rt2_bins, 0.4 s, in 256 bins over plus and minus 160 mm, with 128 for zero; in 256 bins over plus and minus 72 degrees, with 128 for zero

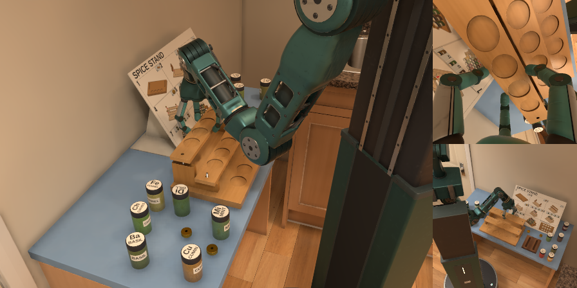R 194 -400 123, -1 2 -100, 20 98 1, 68, tips 0 -41 152, 43 25 153, -32 19 152. Base. Camera 429 467 680, -26 -78 -57, -94 33 -3

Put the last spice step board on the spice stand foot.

0 128 129 120 128 128 128 163 128 128 128 128 128 128 128 128 128 128 128 128
